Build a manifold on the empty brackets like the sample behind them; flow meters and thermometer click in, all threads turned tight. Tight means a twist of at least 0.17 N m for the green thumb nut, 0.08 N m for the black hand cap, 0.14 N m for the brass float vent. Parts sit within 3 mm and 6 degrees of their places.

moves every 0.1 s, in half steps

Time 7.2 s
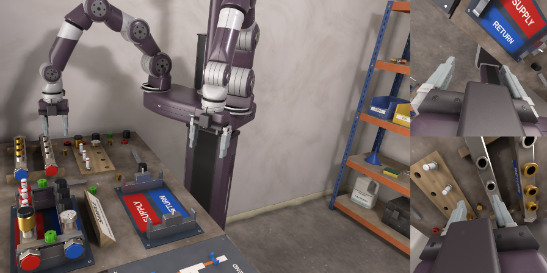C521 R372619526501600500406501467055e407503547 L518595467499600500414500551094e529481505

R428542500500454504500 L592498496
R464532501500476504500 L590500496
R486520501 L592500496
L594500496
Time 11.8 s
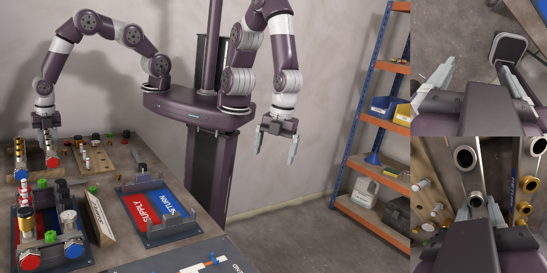C521 R367628525500600500413500451036e401513545 L565594464501600500414501551094e550482503

R586452472
R598472467
R601484465
R601490465
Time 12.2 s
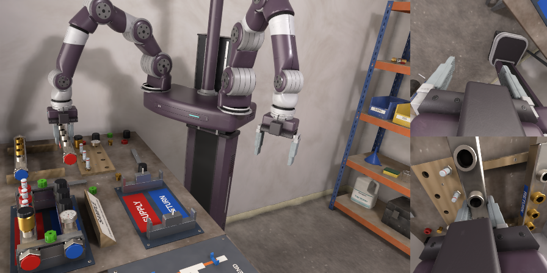C521 R387621518499600500412500452036e413504541 L565595464501600500414501551094e550482503

R601490465
R601488463
R599488459
R598488455
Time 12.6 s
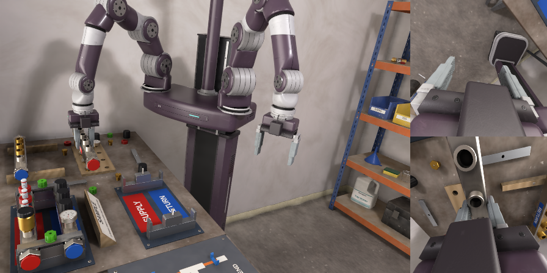C521 R408620509499600501412500452036e426501534 L565595464501600500414501551094e550482503

R596488449
R594490446
R589490442
R589488438498498498500
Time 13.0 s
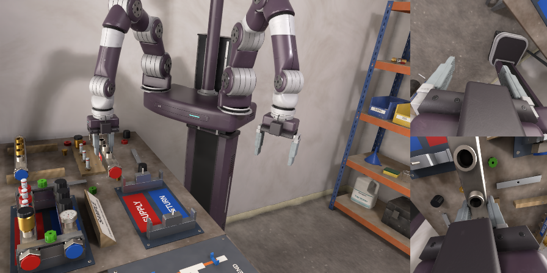C521 R428619497499600501413500452036e440500527 L565595464500600500414501551094e550482503

R585488434
R580488431
R578488425
R576490423
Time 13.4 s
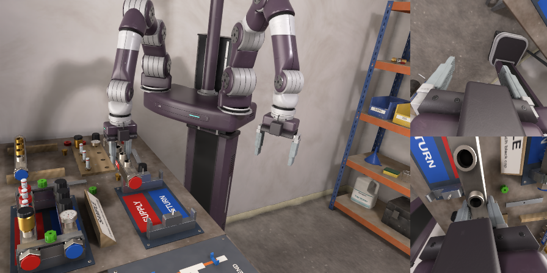C521 R446617482499600501413500451036e451504521 L566595464500600500414501551094e550482503

R576490425
R576490423
R572494425
R561514438
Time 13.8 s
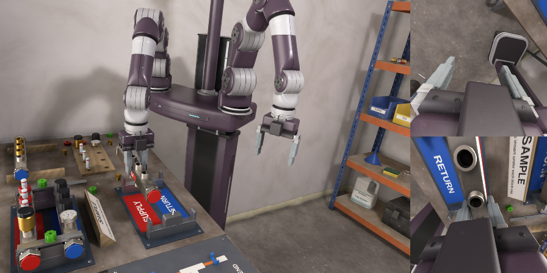C521 R462617465499600501413500451036e461511514 L566595464500600500414500551094e550482503

R544536456
R524538476
R509528491
R502512500
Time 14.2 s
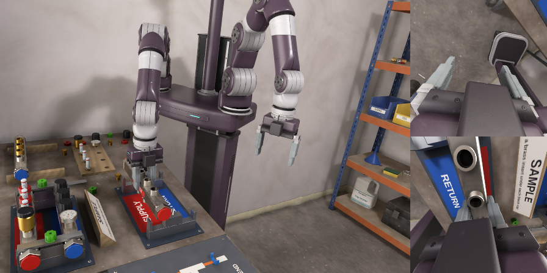C521 R468625458500600500413500451036e464521509 L566595464500600500414500551094e550481503

hold
hold
hold
hold
hold
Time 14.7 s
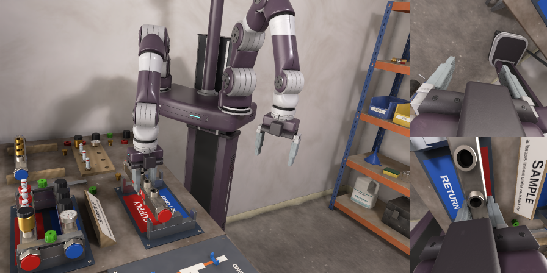C521 R468626458500600500413500451036e464522509 L566595464500600500414500551094e550482503

R496494504
hold
hold
hold
R497500506
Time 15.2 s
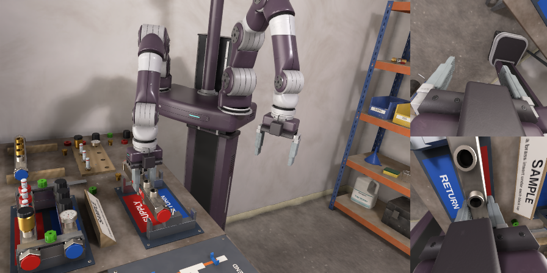C521 R468626458500600500413500451036e464521509 L566595464500600500414500551094e550482503

R495506510500502500500
R495512510
R497516506
R498524502
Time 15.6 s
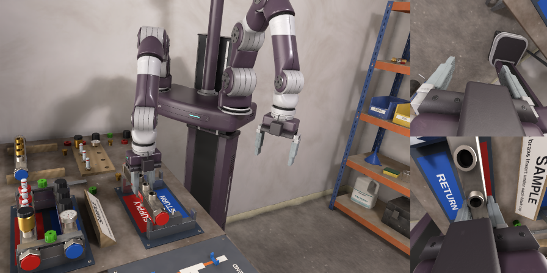C521 R467630459500600500412500452036e464523508 L566595464500600500414500551094e550482503

R500530502
R500526504
R500514504
R500502504
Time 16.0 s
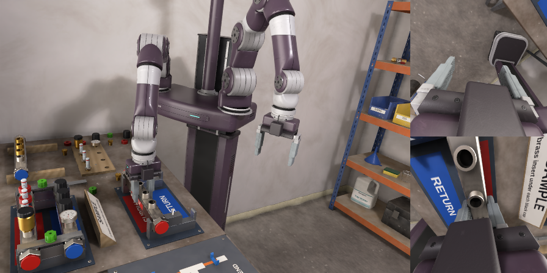C521 R467636459500600500413500452036e464528507 L566595464500600500414500551094e550482503

hold
hold
R500498502500500498511
hold
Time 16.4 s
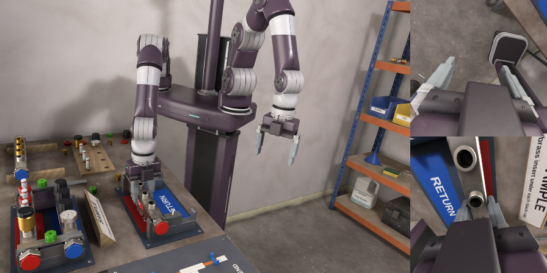C521 R467636459500600500413500451047e464529506 L566595464500600500414500551094e550482503

hold
R498500504
R498492504
R498478502
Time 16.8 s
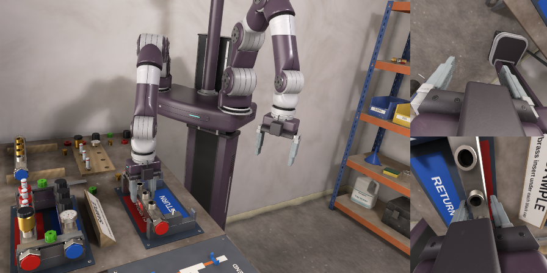C521 R467635459500600500413501452047e464528507 L566595464500600500414500551094e550482503

R496450502
R494420505
R471414515
R433436532
